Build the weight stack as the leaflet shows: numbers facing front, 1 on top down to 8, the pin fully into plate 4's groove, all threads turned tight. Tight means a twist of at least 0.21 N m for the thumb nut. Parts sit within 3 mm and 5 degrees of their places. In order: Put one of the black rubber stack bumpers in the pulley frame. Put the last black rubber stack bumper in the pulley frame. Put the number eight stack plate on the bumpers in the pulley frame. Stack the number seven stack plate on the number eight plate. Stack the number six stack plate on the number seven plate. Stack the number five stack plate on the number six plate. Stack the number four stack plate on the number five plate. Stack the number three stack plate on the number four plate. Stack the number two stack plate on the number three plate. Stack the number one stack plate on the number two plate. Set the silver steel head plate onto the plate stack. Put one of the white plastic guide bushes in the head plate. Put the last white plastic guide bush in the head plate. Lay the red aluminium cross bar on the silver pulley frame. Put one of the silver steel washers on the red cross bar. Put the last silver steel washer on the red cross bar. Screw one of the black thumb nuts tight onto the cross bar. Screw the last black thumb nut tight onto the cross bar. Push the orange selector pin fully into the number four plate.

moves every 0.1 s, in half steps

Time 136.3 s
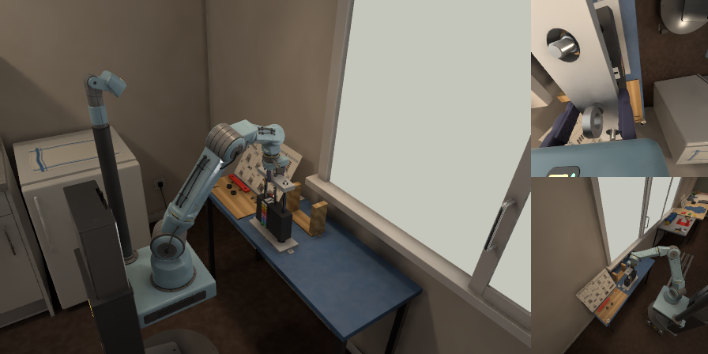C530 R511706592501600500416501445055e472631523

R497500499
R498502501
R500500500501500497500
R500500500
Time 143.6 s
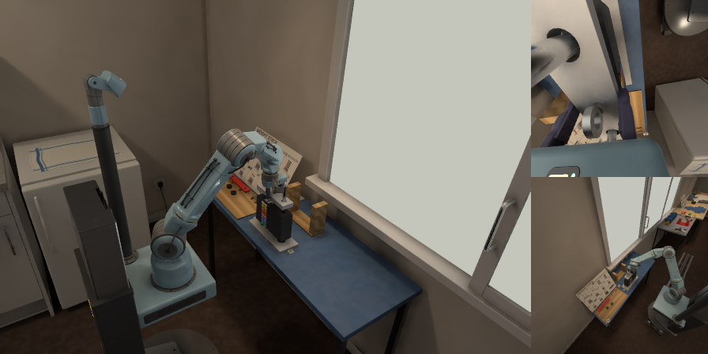C530 R511726591501600500416500445055e481637526

hold
hold
R498492501
R498496501
R498500501
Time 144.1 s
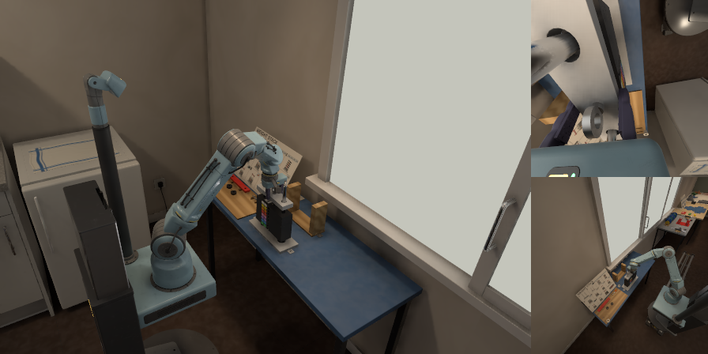C530 R511727591501600500416501445055e481637526

R500500500
R500500500
R500502500
R500502500
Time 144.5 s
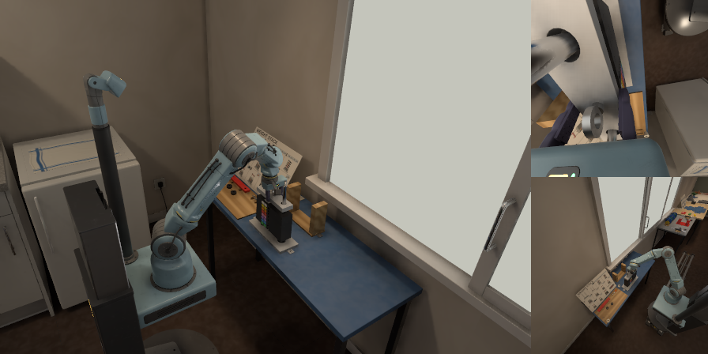C530 R511730592501600500416501445055e482638527

R499502498
R499500498
R500500500
R498500501
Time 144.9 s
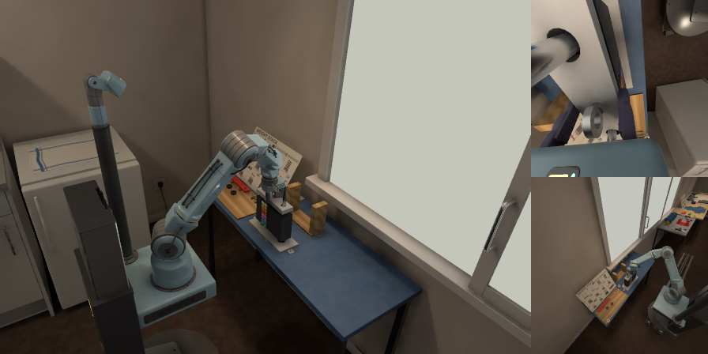C530 R511732591501600500416501445055e483639527

R498502501
R500502500
R500500500
R500498500
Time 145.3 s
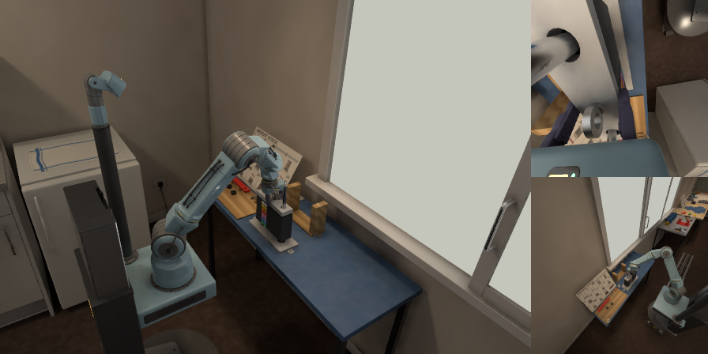C530 R511735591501600500416501445055e484640528

hold
R500492500
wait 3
R502492499
R502496499
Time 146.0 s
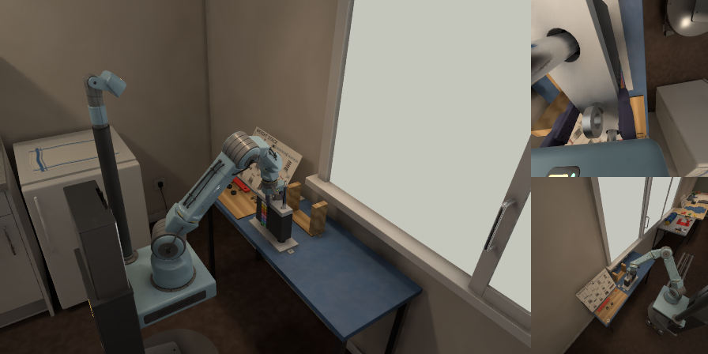C530 R511735592501600500416501445055e485640528

R500508500500500500510
R495504498500498500509
R494502496
R496500495
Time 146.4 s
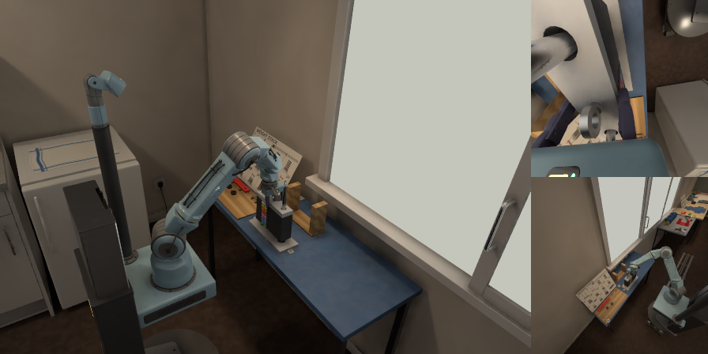C530 R511736591501600500417501445064e485640528

hold
hold
hold
hold
R500476500
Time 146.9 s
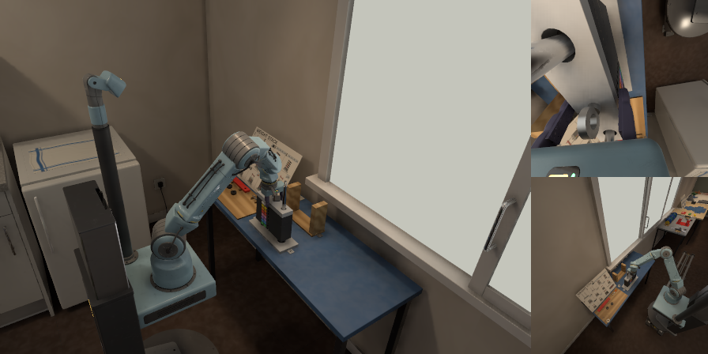C530 R510736591501600500417500445064e485640528

R499448498500500500477
R494422496499496498500
R493410494497490497500
R487398490493484494500
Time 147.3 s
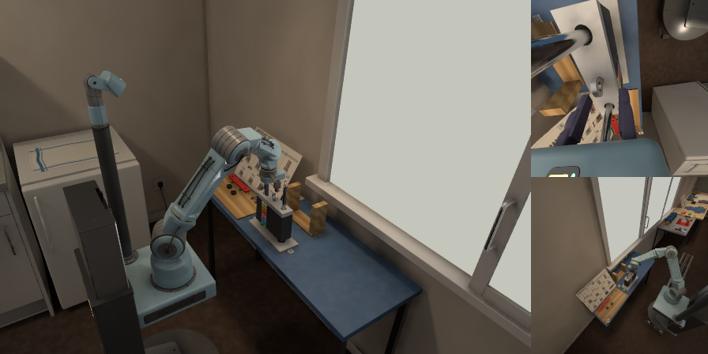C530 R509719590503600498420501441041e477634525

R482396488491478493500
R476392490490472491500e442466485
R472400501490470491500e447474492
R459428526487464490500
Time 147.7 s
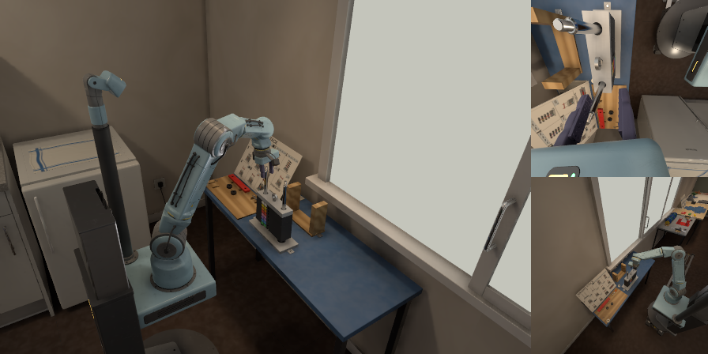C530 R503697589511599492434501425041e464626522

R442466552486462486500
R439508571490464487500
R445540575493470488500
R448556578494474490500
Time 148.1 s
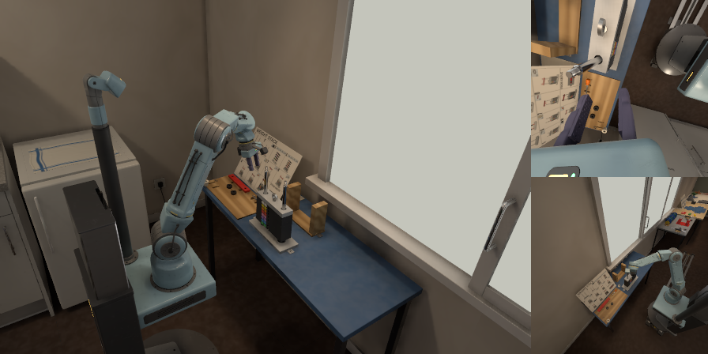C530 R491700604523597489455500411041e462627531

R445558577494476490500
R447556576495476489500
R448558578498476490500
R448558578498474490500e511538578
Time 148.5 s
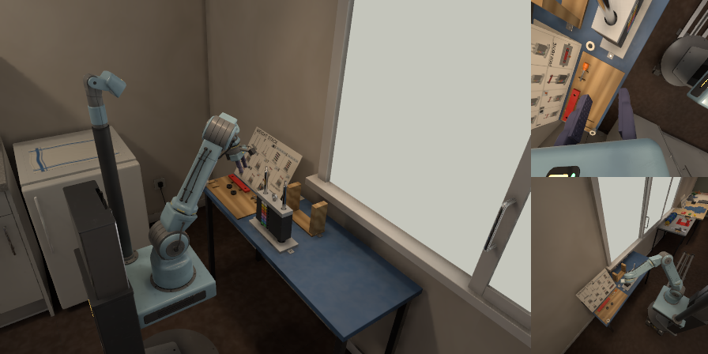C530 R479712621532594491472500404041e465634548

R447556574497474488500e505542578
R445558577497476488500
R446558579500476489500
R448556578500474489500
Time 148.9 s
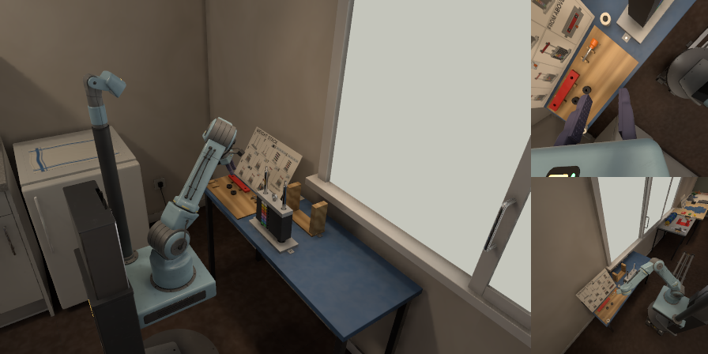C530 R468725638541591496490500400041e464644565

R448554578500474489500
R446556579500474489500
R448556578502476488500e468556574
R448556578502476488500e465560571
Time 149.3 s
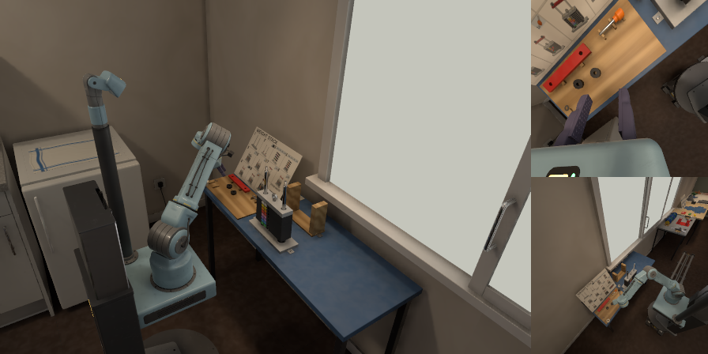C530 R456737655549587504509500400041e457655582

R446558579502474488500e457562568
R446556579504474488500e453562563
R446556579504476488500
R447556581504476488500
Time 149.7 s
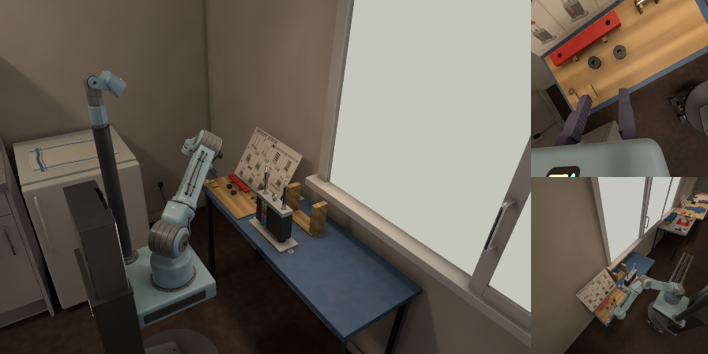C530 R444749672554583515527500404041e447669596

R447556581504474490500
R448554578504474490500
R450552573504476490500
R461540557503482492500e463562526
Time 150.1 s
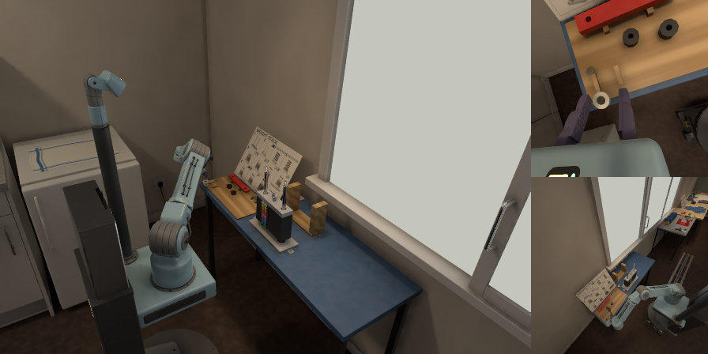C530 R432761688557578527544499410041e434684606

R476526540503488497500
R490514522504492498500
hold
hold
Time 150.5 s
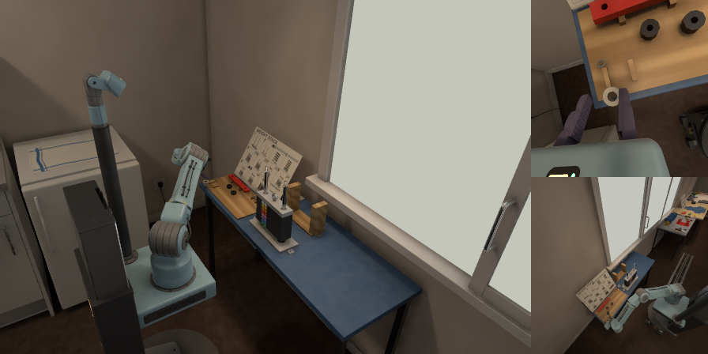C530 R430764692557576531548500412041e431690608

hold
R504514498
R506526498
R506532498
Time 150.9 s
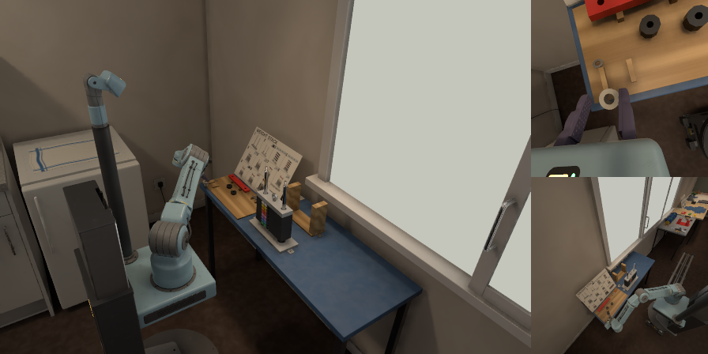C530 R431767691557576531548500412041e431692609

R502526499500500500492
R499518503
R496508506
R496500506
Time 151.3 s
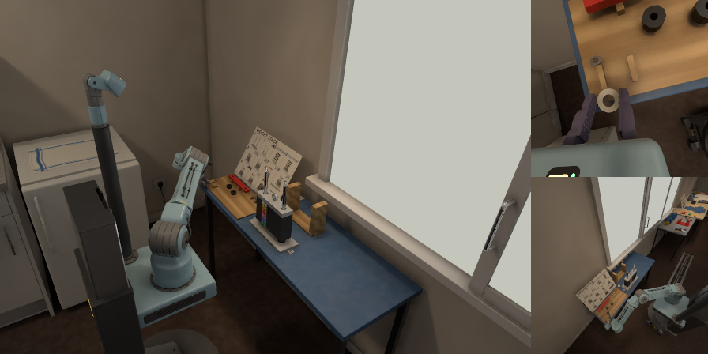C530 R431770692557576531548500412033e431695609

hold
hold
R502500499500500500492
hold
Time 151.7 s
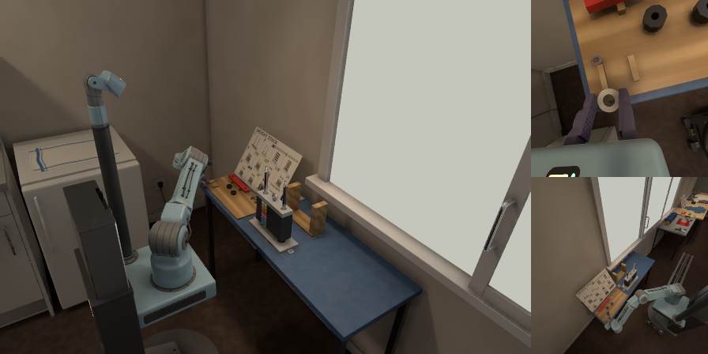C530 R431770692557577531548500412031e430695610

R500500500
hold
hold
R500500500500500500490
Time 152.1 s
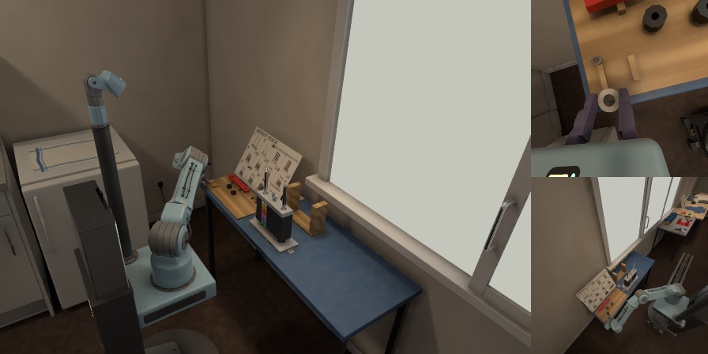C530 R431770692557576531548500412030e430695610

hold
hold
R503476497
R507452491500502500500
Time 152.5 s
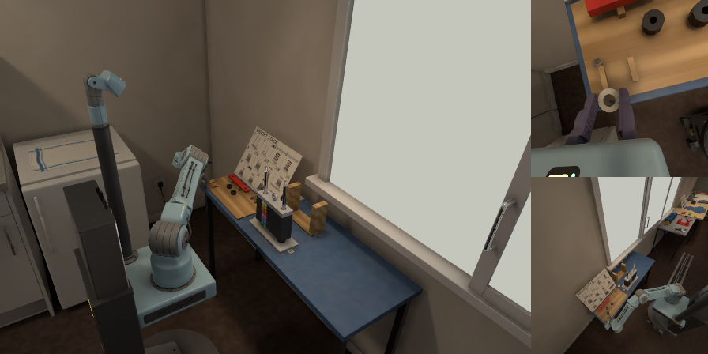C530 R431767692557576531548500412030e430693609

R524436470500504500500
R540434451500504500500e549422467
R551434435500506500500
R555438429498506501500
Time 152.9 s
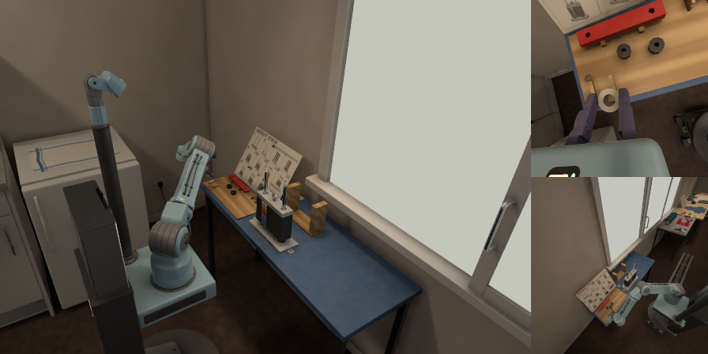C530 R438755683558576529545500411030e439678602

R556438427498508501500
R557440429498508501500
R556440427500506500500e545428438
R556440427500506500500e544432434
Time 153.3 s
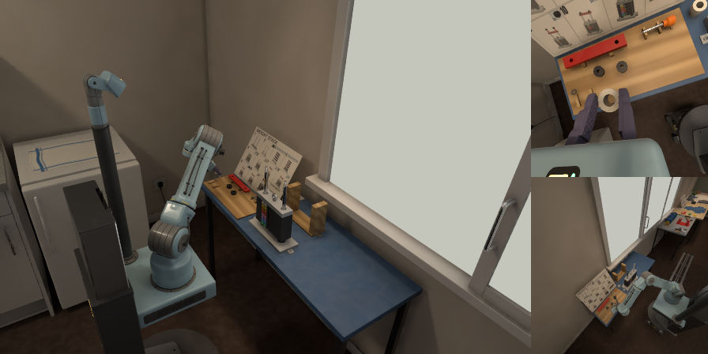C530 R450741667559576527541500409030e449660590

R557438429498508501500
R555440429498508501500
R557440429500506500500
R557440429500506500500
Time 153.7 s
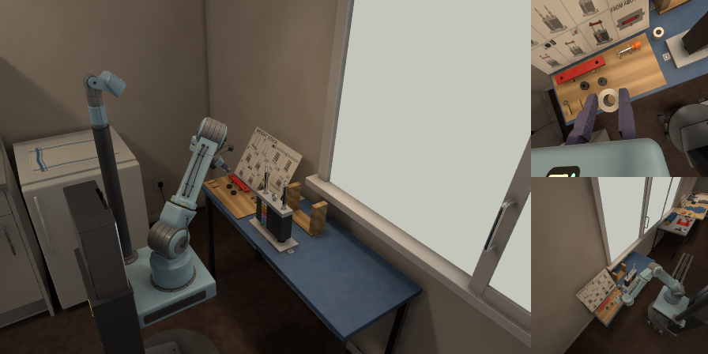C530 R464727650560576524536500407030e455646574

R557438429500506500500e516446420
R556438427500508500500e513448417
R557440429498508501500
R557440429498506501500
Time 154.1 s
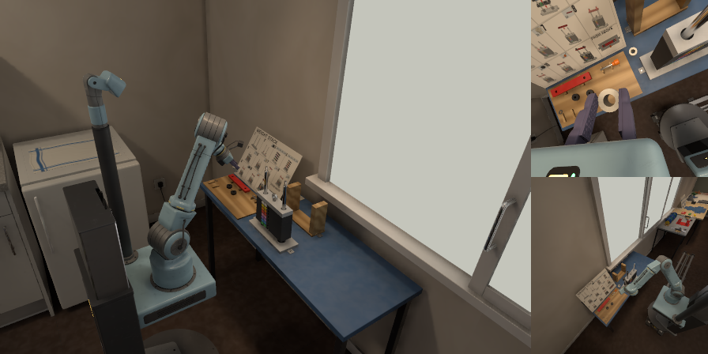C530 R477713634561577520531500405030e457635556

R557440429500506500500
R555440429500506500500
R555440429500506500500
R559438428500508500500
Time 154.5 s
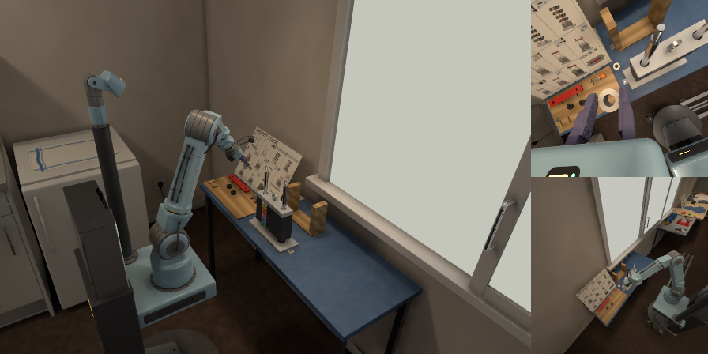C530 R487702620562577518528500404030e452625539

R555442429500506500500
R551446435500506500500
R539456449500506500500
R528468464
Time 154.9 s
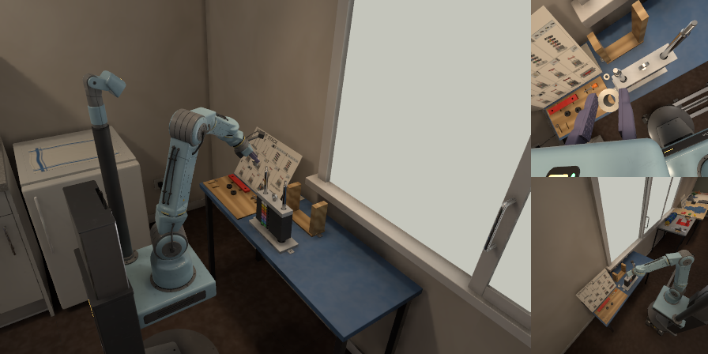C530 R499690606562577515523500403030e444621527

R516484480
hold
hold
hold
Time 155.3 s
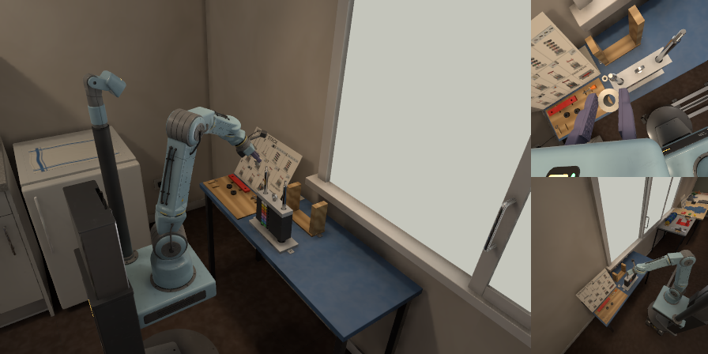C530 R500689604563577515523500403030e442620525

R503500501
R520504507
R539508510
R546512511
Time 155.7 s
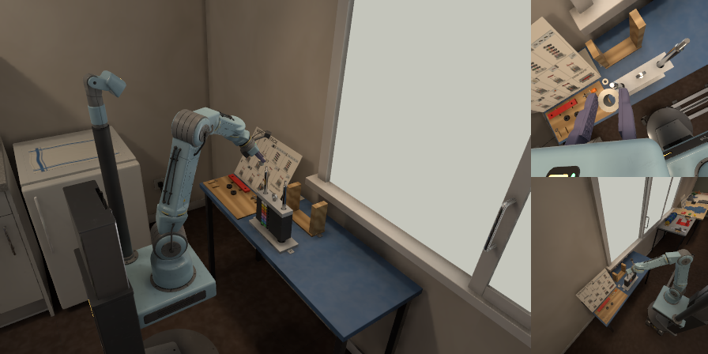C530 R505690606562577515523500403030e446621526

R539514510
R523522508
R508528503
R500530500
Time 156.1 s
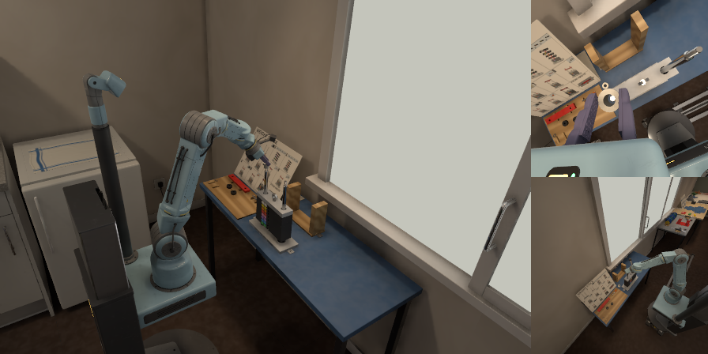C530 R510695607563577515523500403030e451623529

R502530499
R500532500
R498536501
R500552500
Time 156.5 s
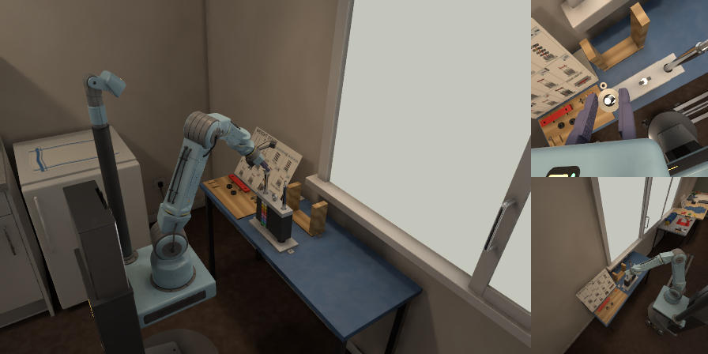C530 R510701607563576515523500403030e454624531

R500570500
R500582500
R500586500
R498574501
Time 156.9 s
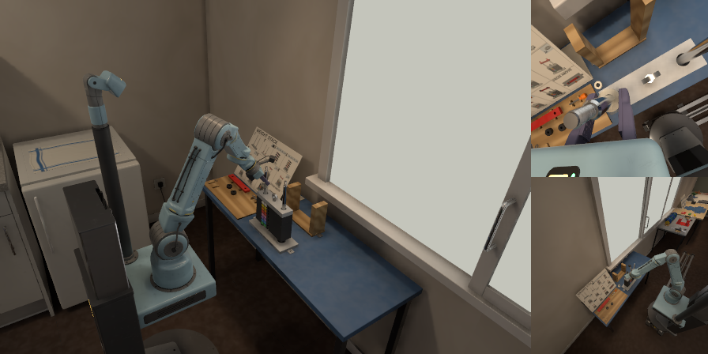C530 R510718607563577515523500403030e461628537

R497554499
R499538498
R500526500
R500514500
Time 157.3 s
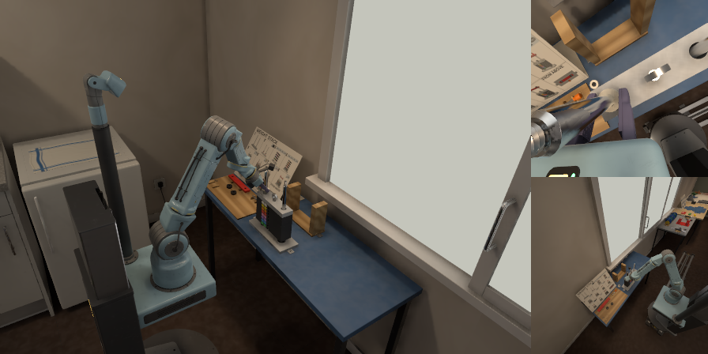C530 R510727607563577515523500403030e465632541

hold
hold
hold
R500510500
R500518500500500500511
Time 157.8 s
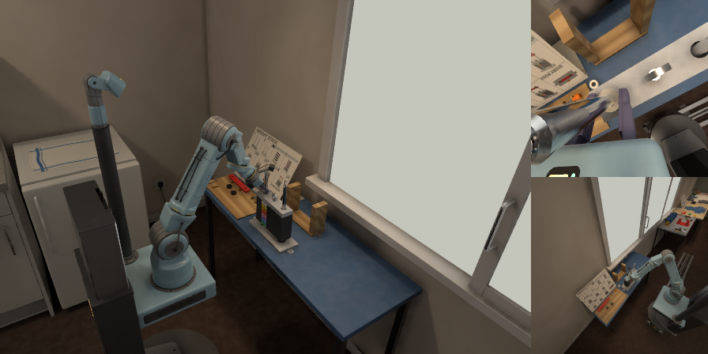C530 R510728607563577515523500403030e466632542

R500514496
R501502493
hold
hold
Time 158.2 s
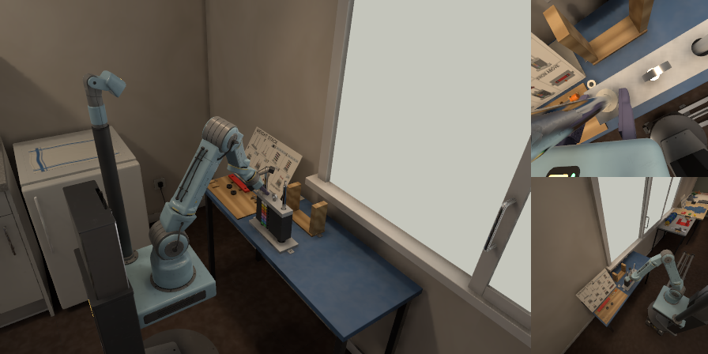C530 R510730606563577515523500403041e467633542

hold
hold
R486482497
R472466496
R462456512500504500500
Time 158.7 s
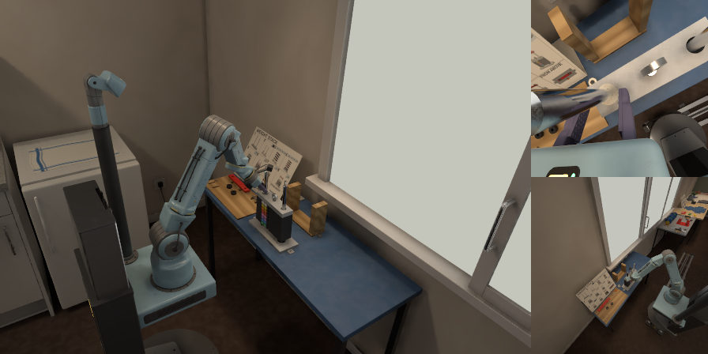C530 R507726605563576515523500403041e463630541

R461462536500508500500
R469482565500512500500
R484508580498514501500
R505546574498516501500
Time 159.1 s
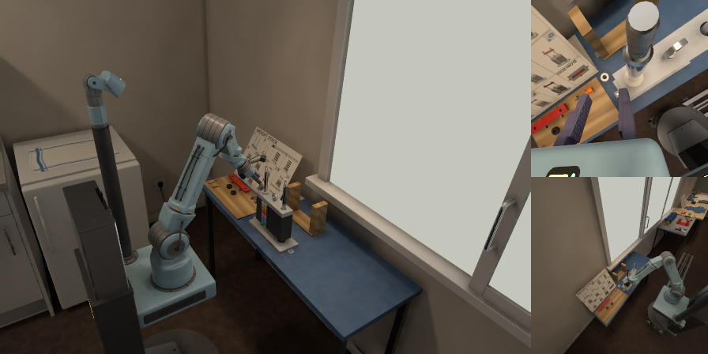C530 R501722618563577510515500401041e462633549

R517572551499518498500e545564577
R526588532501516497500
R529592523500514500500
R531594517500514500500
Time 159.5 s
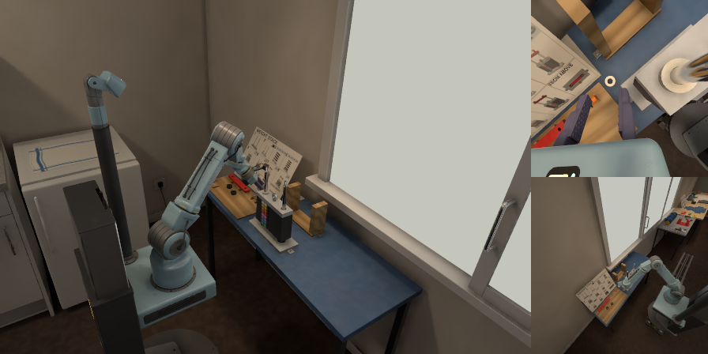C530 R505740626564577501503500400041e471647564

R531596517500514500500
R528592516500514500500
R526582515502514499500e529570544
R522566512502510499500e525558533
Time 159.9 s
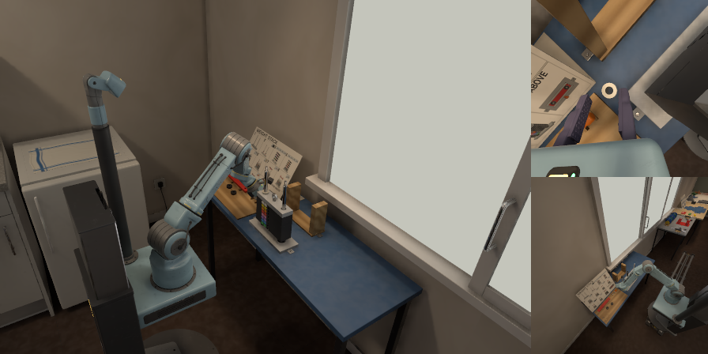C530 R512759630564577494491500400041e478663575

R514544507500506500500e513540521
R506522504e505522511
Re502508504
hold
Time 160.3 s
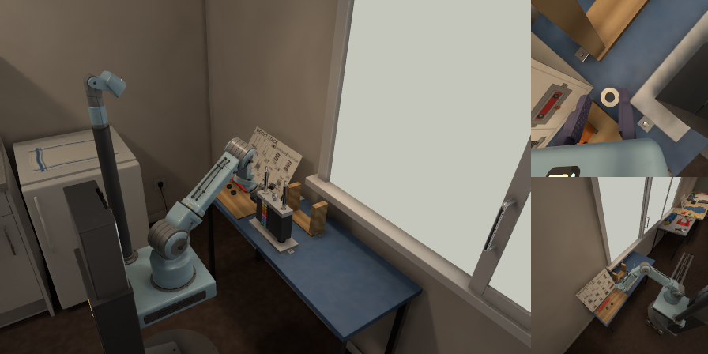C530 R514766631564577492488500401041e479668578

hold
R502514499
R502528499
R502532499
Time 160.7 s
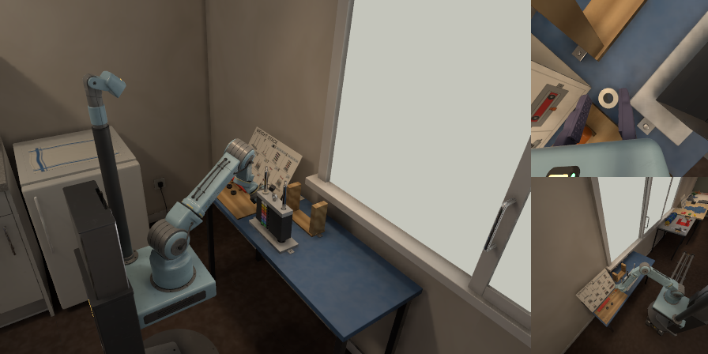C530 R514769631564577492489500401041e480670579

R501526502500500500491
R500516504
R501506508
R500500506
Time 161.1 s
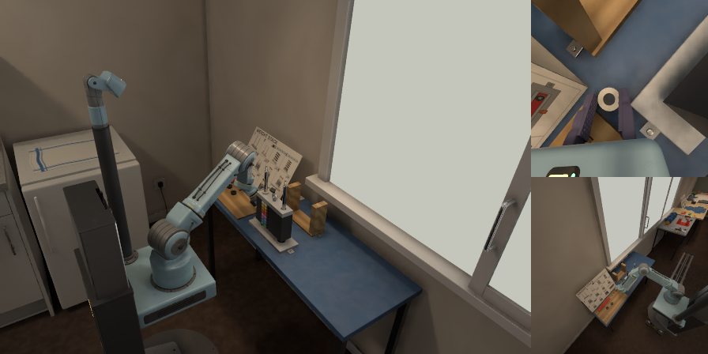C530 R514772632564577492489500401032e480673581

hold
R500500500
R500500500500500500493
hold
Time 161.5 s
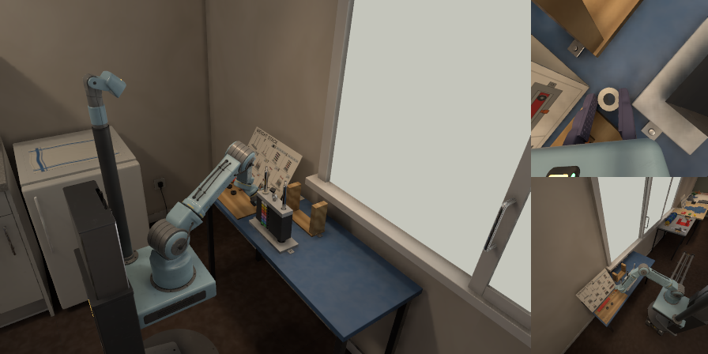C530 R514772632564577492489500401031e480673581

R500500500
hold
R500500500500500500493
hold
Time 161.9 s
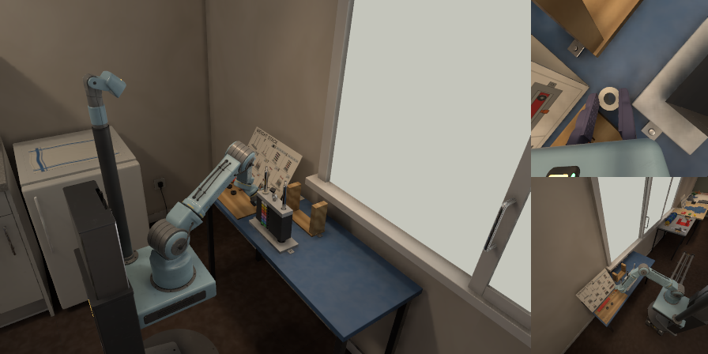C530 R514772632564577492489500401029e480673581

hold
hold
R502478499
R502452499500502500500
R506424500502504499500e492454475
